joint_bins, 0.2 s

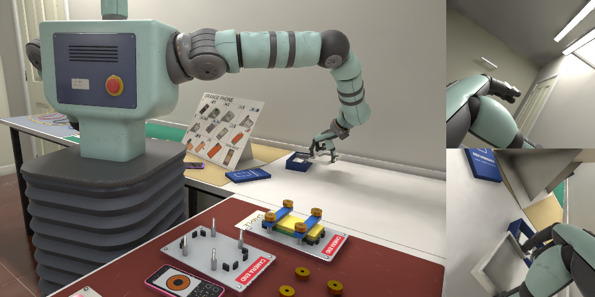R joints 55 93 -97 73 -26 56 41, 393 -545 67, 18 -8 -98, 40 92 0, 44, tips 13 0 104, 13 76 106, 5 38 53. L joints 35 18 -4 130 97 88 -105, 486 327 484, 97 21 11, 24 -87 -44, 81, tips 13 10 103, 18 -89 104, 3 -89 105. Torso joints 314. Base. Camera -730 -521 386, 92 28 -27, 29 -96 2

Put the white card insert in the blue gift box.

142 117 127 129 110 128 140 90 128 128 128 128 128 128 128 128 128 128 128 128 128 128 128 128 255 128 128 128 128 128 128 128 128 128 128 128 128 128
